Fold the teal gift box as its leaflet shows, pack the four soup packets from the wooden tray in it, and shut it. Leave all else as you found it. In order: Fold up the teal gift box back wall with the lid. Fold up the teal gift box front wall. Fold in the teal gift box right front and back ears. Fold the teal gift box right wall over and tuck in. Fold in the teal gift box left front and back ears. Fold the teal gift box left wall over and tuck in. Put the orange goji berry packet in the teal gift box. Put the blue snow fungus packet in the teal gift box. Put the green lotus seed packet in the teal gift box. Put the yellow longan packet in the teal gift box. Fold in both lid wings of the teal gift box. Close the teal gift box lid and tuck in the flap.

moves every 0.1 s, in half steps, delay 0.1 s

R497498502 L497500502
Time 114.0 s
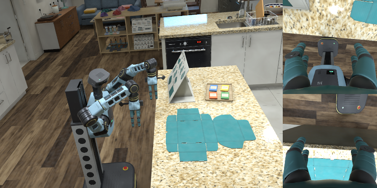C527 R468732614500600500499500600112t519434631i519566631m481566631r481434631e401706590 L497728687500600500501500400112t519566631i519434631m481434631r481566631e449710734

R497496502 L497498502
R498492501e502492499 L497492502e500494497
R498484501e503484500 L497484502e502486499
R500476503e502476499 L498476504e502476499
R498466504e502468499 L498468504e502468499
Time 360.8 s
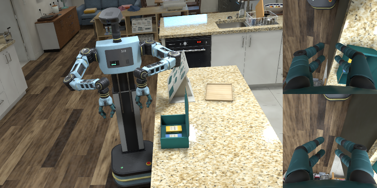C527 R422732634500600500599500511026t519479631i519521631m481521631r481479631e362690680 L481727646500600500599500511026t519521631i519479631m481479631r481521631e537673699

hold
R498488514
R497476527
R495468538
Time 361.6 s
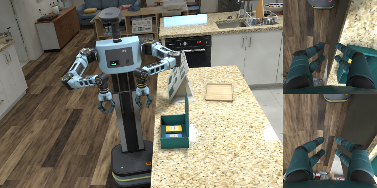C527 R421727640500600499599500510026t519479631i519521631m481521631r481479631e358688681 L481727647500600500599500511026t519521631i519479631m481479631r481521631e537673699

hold
hold
hold
B501499502
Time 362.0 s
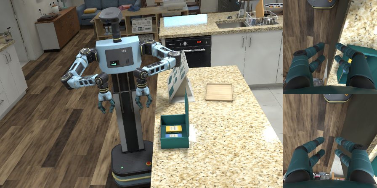C527 R421727640500600500599500511026t519479631i519521631m481521631r481479631e358688681 L481727646500600500599500511026t519521631i519479631m481479631r481521631e537673699

B503495507
B506490514
B509484522
B512479529
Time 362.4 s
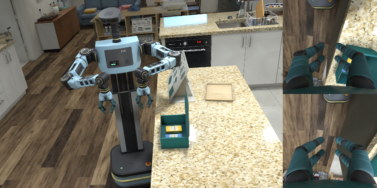C527 R423726637500600500599501514026t519479631i519521631m481521631r481479631e358688675 L482727646500600500599500514026t519521631i519479631m481479631r481521631e536673700

B515473537
B519468544
B522464551
B525460556
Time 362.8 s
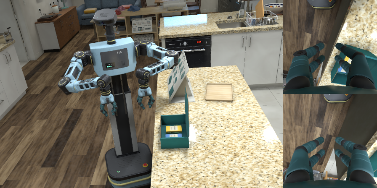C527 R427726627500600500596500526026t519479631i519521631m481521631r481479631e358688657 L485727643500600500596500527026t519521631i519479631m481479631r481521631e532673703

B527456562
B530452567
B532449572
B534447576
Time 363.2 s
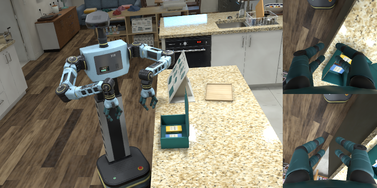C527 R436727613500600500590500544026t519479631i519521631m481521631r481479631e363688629 L490727639500600500589500545026t519521631i519479631m481479631r481521631e524673707

B536445580
B538443583
B539441585
B539440586
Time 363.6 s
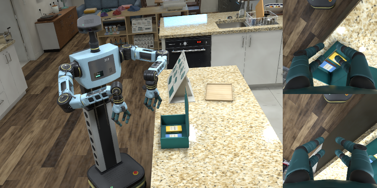C527 R452727597500600500576500565026t519479631i519521631m481521631r481479631e377688596 L498727636500600500576500565026t519521631i519479631m481479631r481521631e515673711

B539440586
B539440586
B539440586
B538441585
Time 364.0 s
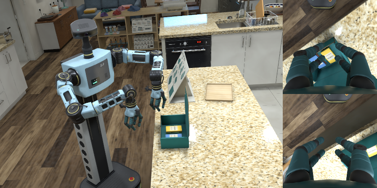C527 R471727586500600500558500582026t519479631i519521631m481521631r481479631e399688566 L506727635500600500558500582026t519521631i519479631m481479631r481521631e504673712

B537442583
B536444580
B535447576
B533450572
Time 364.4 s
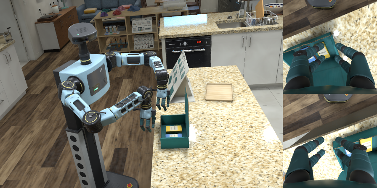C527 R491727580500600500537500593026t519479631i519521631m481521631r481479631e426688544 L514727636500600500537500593026t519521631i519479631m481479631r481521631e494673710

B530452567
B527456562
B524460557
B522464551
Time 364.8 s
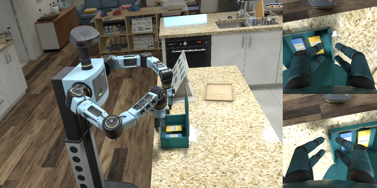C527 R508727579500600500519500598026t519479631i519521631m481521631r481479631e451688531 L520727637500600500519500598026t519521631i519479631m481479631r481521631e486673707

B519469544
B516474537
B512479529
B509484522
